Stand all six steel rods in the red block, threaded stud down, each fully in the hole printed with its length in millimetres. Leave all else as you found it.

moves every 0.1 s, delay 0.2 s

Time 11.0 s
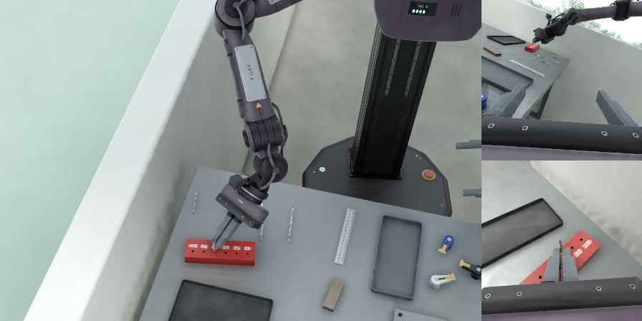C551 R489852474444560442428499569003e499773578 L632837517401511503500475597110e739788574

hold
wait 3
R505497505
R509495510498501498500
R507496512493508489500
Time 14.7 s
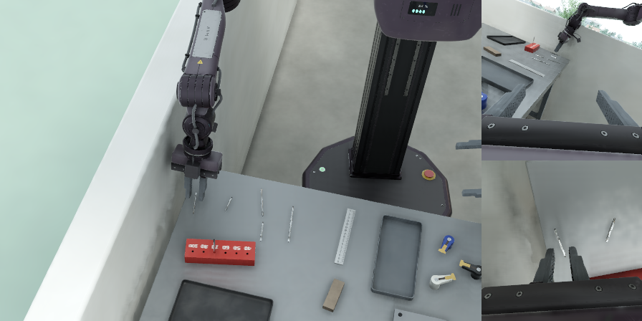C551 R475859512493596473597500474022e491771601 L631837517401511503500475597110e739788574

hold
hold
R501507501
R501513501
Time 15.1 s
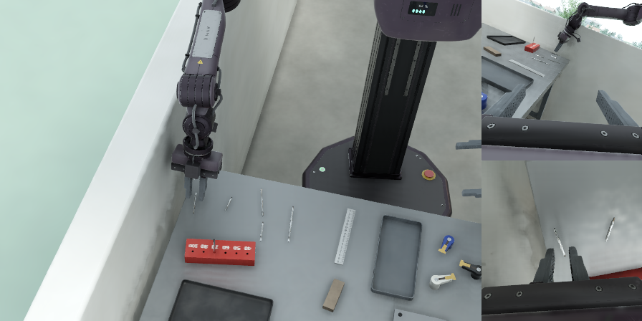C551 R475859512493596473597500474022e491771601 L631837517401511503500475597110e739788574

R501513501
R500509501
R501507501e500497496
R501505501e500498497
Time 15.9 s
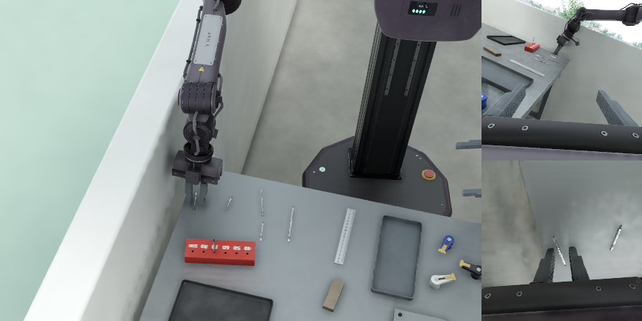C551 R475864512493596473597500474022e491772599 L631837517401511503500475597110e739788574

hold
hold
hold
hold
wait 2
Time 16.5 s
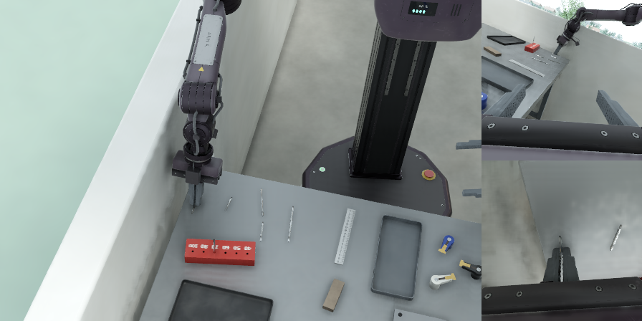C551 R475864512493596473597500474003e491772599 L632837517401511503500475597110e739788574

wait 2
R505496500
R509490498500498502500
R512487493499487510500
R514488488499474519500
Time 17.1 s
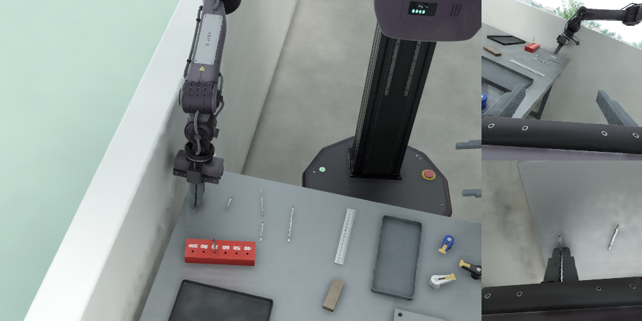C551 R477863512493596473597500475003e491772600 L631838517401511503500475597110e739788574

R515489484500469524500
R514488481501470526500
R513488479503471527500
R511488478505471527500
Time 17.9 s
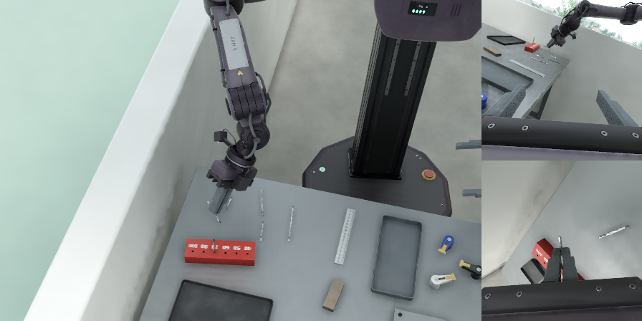C551 R488852496457579457561561551003e492773595 L631837517401511503500475597110e739788574

R505490477514478530500e509501473
R505491477515480531500e509501472
R505494478516481531500
R505495480518483531500
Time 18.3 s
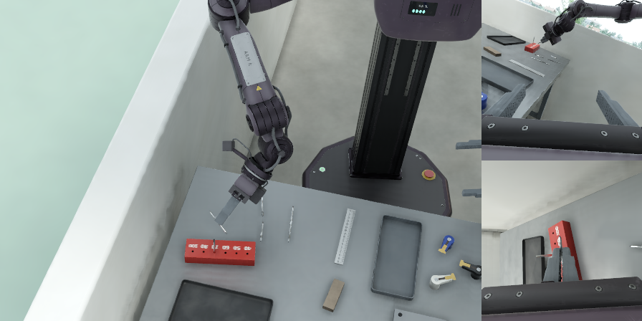C551 R490848485440563451508565575003e496774585 L631838517401511503500475597110e739788574

R505496483519485531500
R505498484520486532500
R505500487522488532500
R504502491521491529500
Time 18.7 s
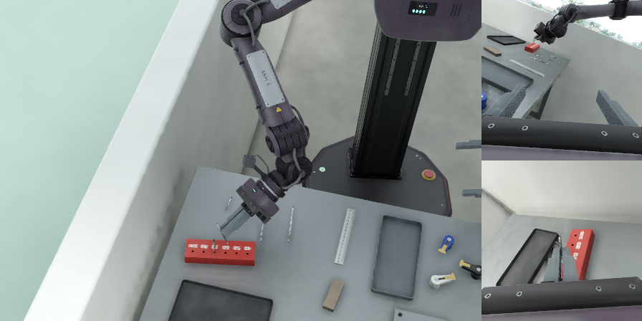C551 R493846477426544448462536585003e503774573 L631837517401511503500475597110e739788574

R503507496512495518500
R501511500504498506500
R500509502
hold
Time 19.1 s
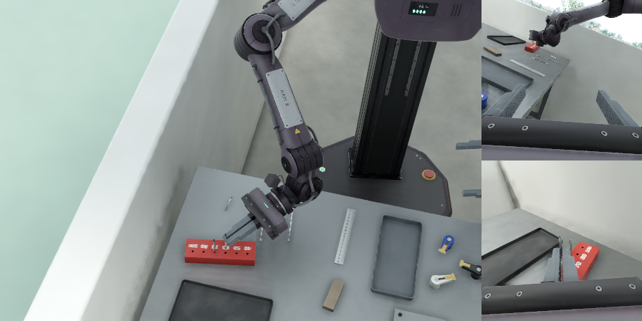C551 R495847473419527447445500584003e512775561 L632838517401511503500475597110e739788574

hold
hold
R500502500
R500503500
R500505500
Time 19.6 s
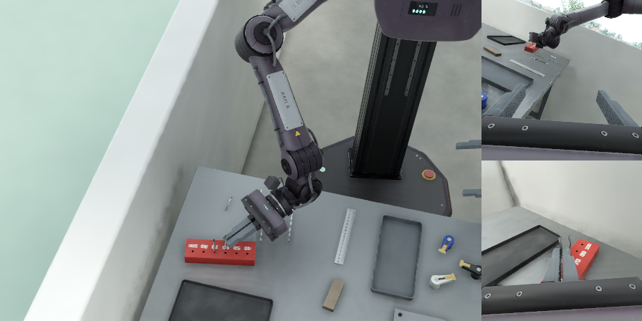C551 R494849473420528447445500584003e513776561 L632838517401511503500475597110e739788574

R500505501
R500506501
R500506501
R500508501
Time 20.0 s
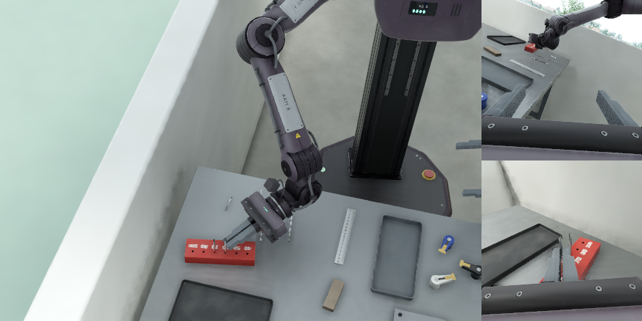C551 R494851473420528447445500584003e514777560 L632838517401511503500475597110e739788574

R501510501
R501512501
R500507500
R500503501
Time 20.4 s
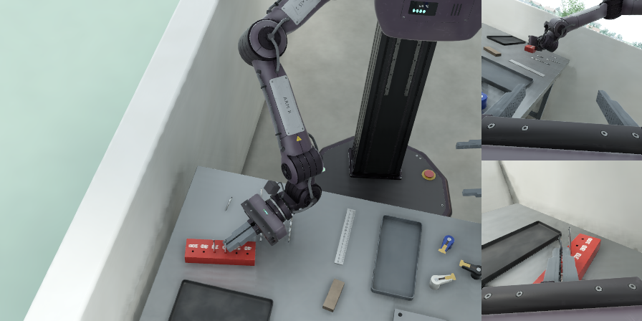C551 R494854473420528447445500584003e515778559 L632837517401511503500475597110e739788574

hold
hold
hold
hold
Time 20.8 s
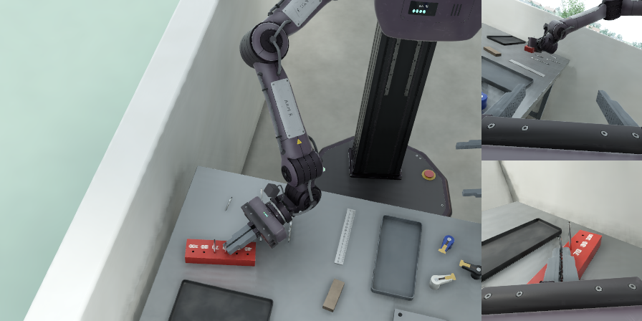C551 R494855473420527447445500584003e516779559 L632837517401511503500475597110e739788574

R500502501500500500510
hold
hold
hold
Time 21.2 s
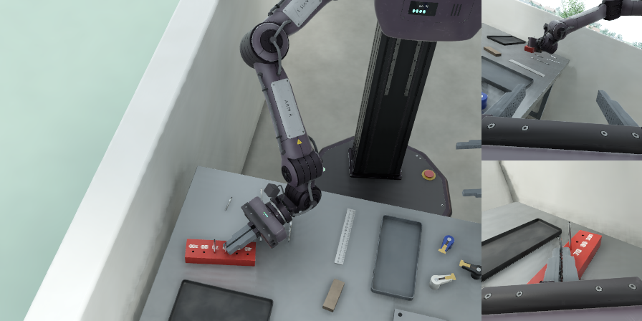C551 R494855473419527447445500584003e516779559 L632837517401511503500475597110e739788574

hold
hold
hold
hold
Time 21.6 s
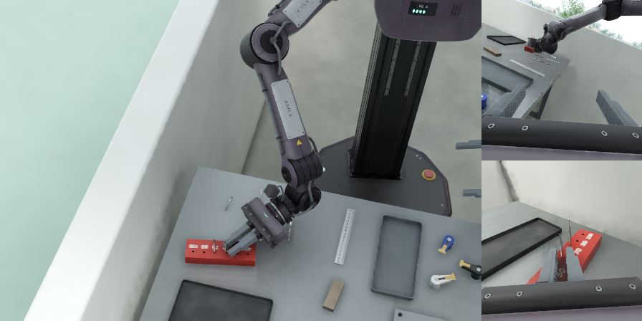C551 R495856473420527447445500584013e516779559 L631837517401511503500475597110e739788574

R505497504
R510495508501500499500
R509496511506497497500
R505497512510494494500e487483510
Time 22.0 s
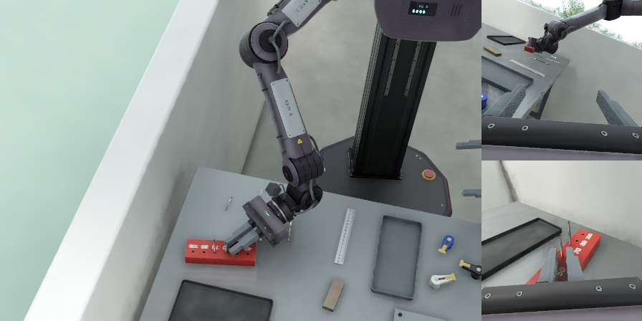C551 R496855474420528447445500584013e515779559 L631838517401511503500475597110e739788574

R504496514512493493500
R505497515513493493509
R505497516513492493500
R505497517513492493500
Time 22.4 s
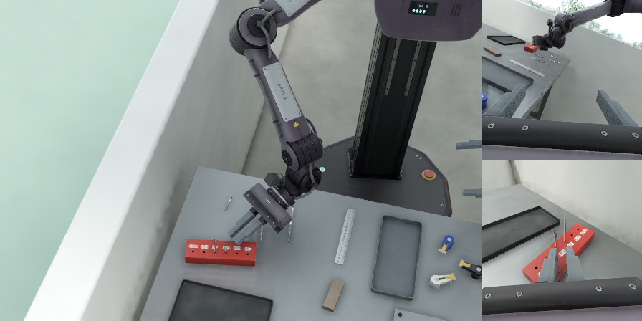C551 R498853479427542446438492578013e509773564 L631837517401511503500475597110e739788574

R506497518514491494500
R507498518514491494500
R507498518514491494500
R507498518514491493500
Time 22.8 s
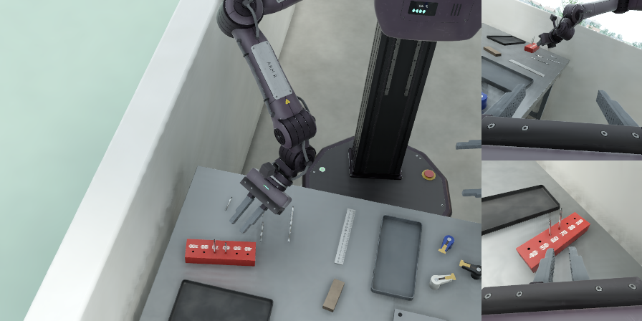C551 R501852487439559448427482566022e502766572 L631837517401511503500475597110e739788574

R507499518514491493500
R508499518514491494500
R508500518514491494500
R509501518515491494500
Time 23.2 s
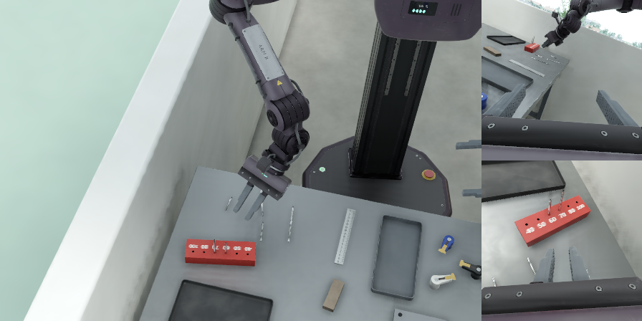C551 R503851494452575455417476550022e498762579 L631837517401511503500475597110e739788574

R508501517515491494500
R509501516515492494500
R509502515515493493500e503493493
R509502514515493493500
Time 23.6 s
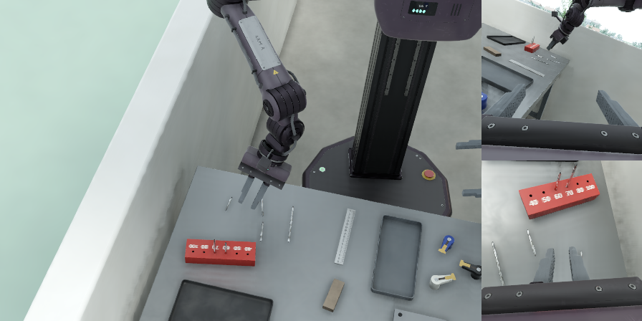C551 R507851502464587468409474532022e496760582 L631837517401511503500475597110e739788574

R509503513515493493500
R509504512515493492500
R509505510515494491500
R509505510515494491500
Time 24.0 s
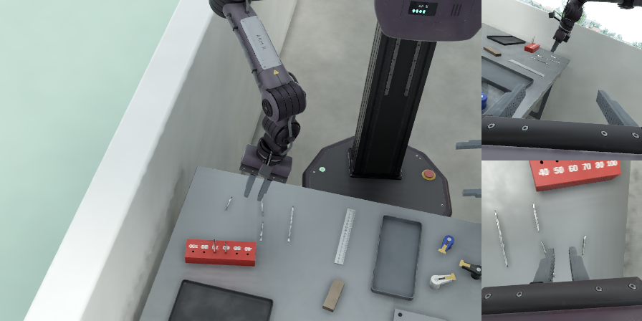C551 R511852508475596486404477516022e498758580 L631837517401511503500475597110e739788574

R509506508515495490500e512497479
R508506507514495490500e515495476
R507506504513495489500e516498476
R506507503512496489500
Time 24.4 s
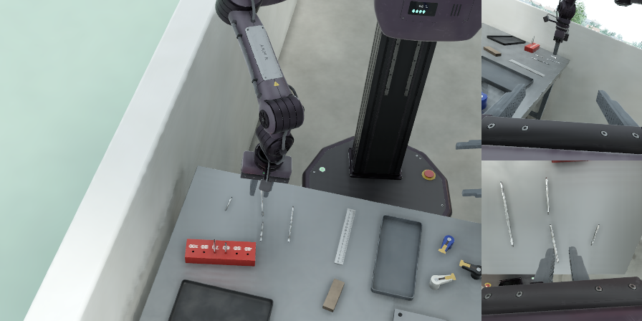C551 R514854512489599507401488503022e502758572 L631838517401511503500475597110e739788574

R503510502507498494500
R501512502502500498500
R500508502
R500503501
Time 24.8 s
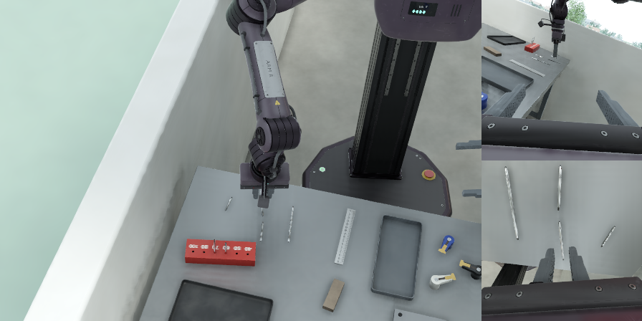C551 R516858513499598522400500498022e508758564 L631838517401511503500475597110e739788574

hold
hold
R500507501
R500513501500500500491
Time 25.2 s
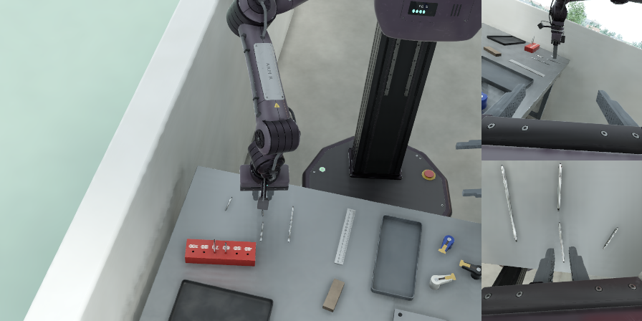C551 R516859513500598522400500498022e508759564 L632837517401511503500475597110e739788574

R500513501
R500509501
R500506501
R500505501
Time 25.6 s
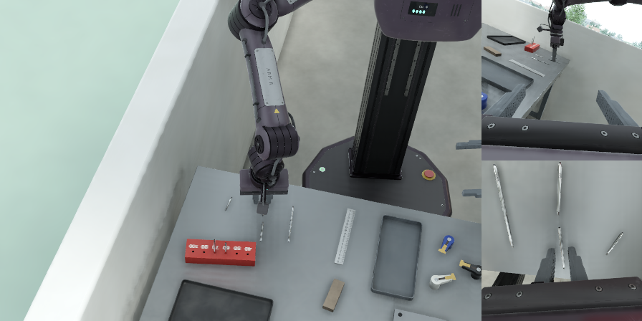C551 R516863513500598522400500498013e509761563 L631838517401511503500475597110e739788574

hold
hold
R501502501500500500487
hold
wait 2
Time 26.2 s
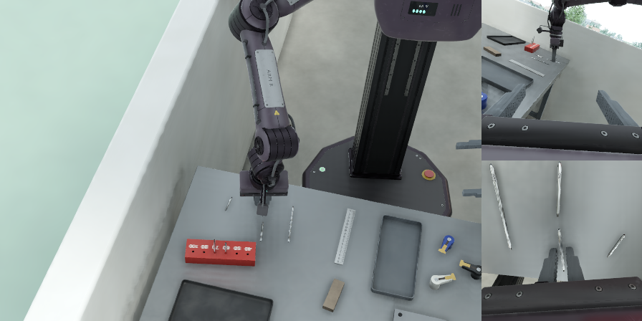C551 R516864513499598522400500498013e509762562 L632837517401511503500475597110e739788574

hold
hold
hold
hold
R499497501
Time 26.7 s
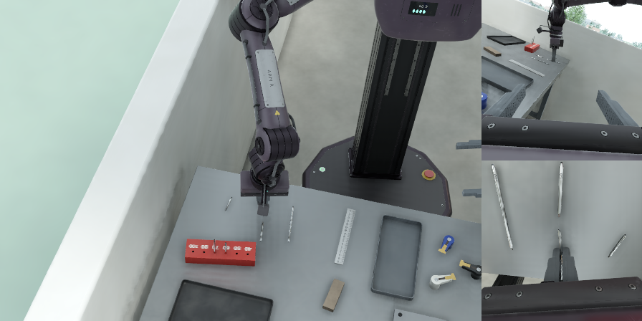C551 R516864513500598522400500498002e510762562 L632837517401511503500475597110e739788574

R498491501499500501500
R496488498492500502500
R494489494485501503500
R491490491482502503500
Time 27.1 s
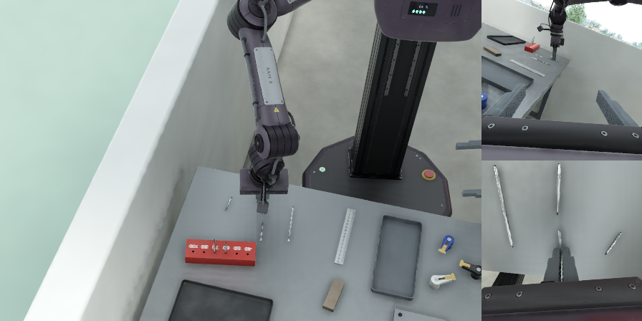C551 R516862512499598520400499498003e509761563 L631838517401511503500475597110e739788574

R489490489481502503500
R487490486481502503500
R485489485481502503500
R483489484482501503500
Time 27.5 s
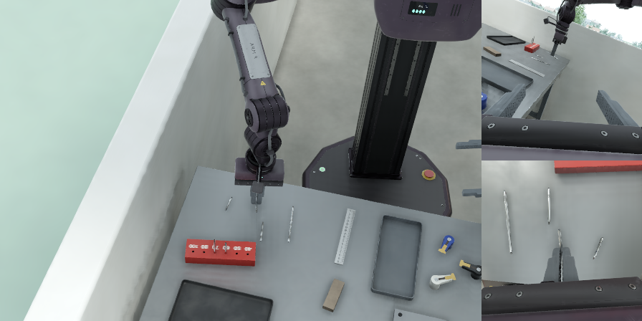C551 R512857508495600492400495501003e499759577 L631837517401511503500475597110e739788574

R482489483482501503500
R482489481481502503500
R481490481481502502500
R481490481481501502500
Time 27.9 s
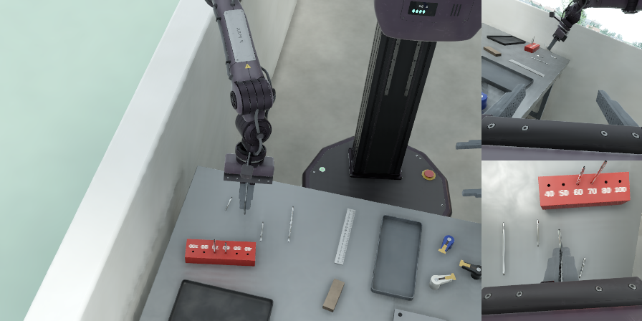C551 R504852499492593465400493505003e493760589 L631837517401511503500475597110e739788574

R481490480481501502500
R481491480481501502500
R481492481481501502500
R481493482481501502500
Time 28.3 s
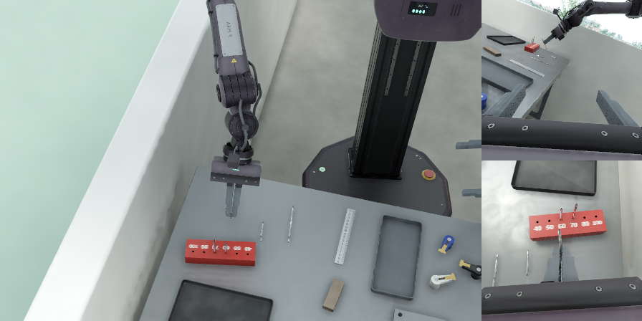C551 R496847490489580441401494509003e491763599 L631837517401511503500475597110e739788574

R482494483481501502500
R484495484480500502500
R485496485480500502500
R487498486481500502500
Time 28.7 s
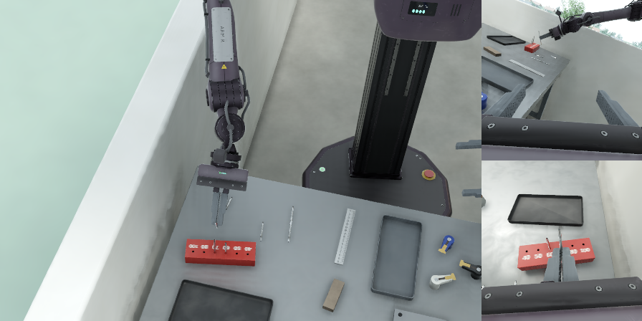C551 R488844481487560421401495513003e490765602 L631837517401511503500475597110e739788574

R490499488481500501500
R492501491481500501500
R493503494482500502500
R497507497488500501500
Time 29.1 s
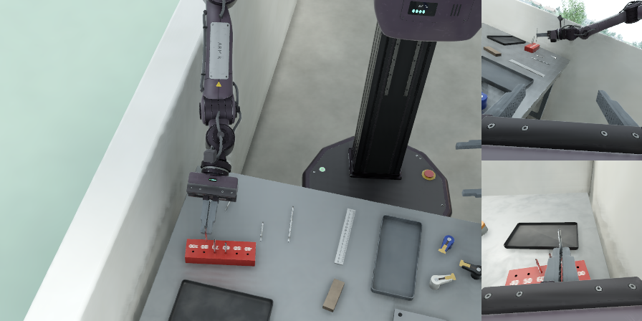C551 R483843475486535407401499514003e491769598 L631837517401511503500475597110e739788574

R501510499
R501507501
R501503501
hold
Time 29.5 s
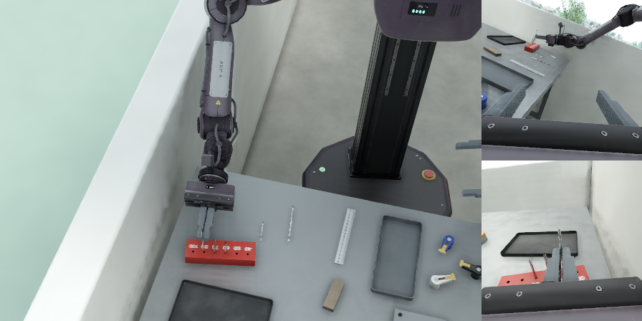C551 R482846473486521403401500514003e494775591 L631837517401511503500475597110e739788574

hold
R501501500
R501502500
R501503500
R500504501
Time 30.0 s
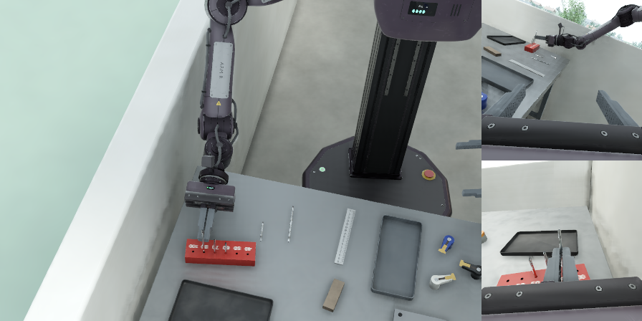C551 R482847473486522403401500514003e494776591 L631837517401511503500475597110e739788574

R500505501
R501506501
R501508501
R501509501
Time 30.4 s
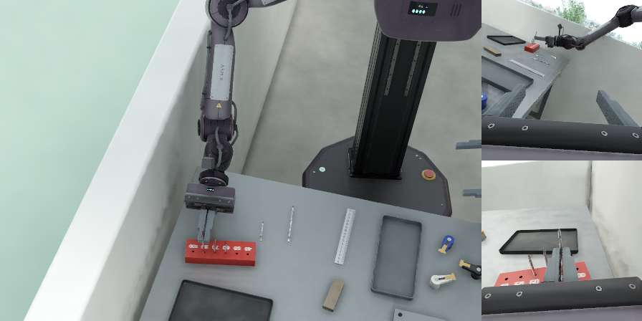C551 R482848473486522403401500514003e495777590 L631837517401511503500475597110e739788574

R501509501
R501507501
hold
R500501501
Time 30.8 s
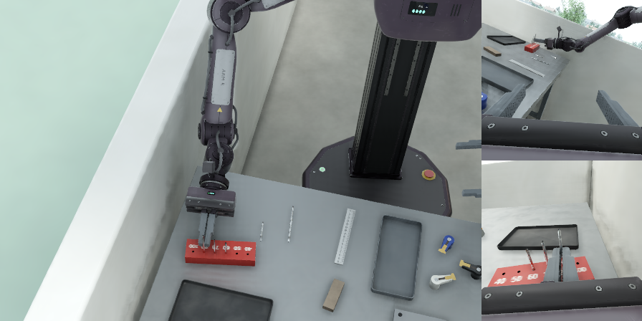C551 R482852473486522403401500514003e496779588 L631837517401511503500475597110e739788574

hold
hold
R500501501500500500510
hold
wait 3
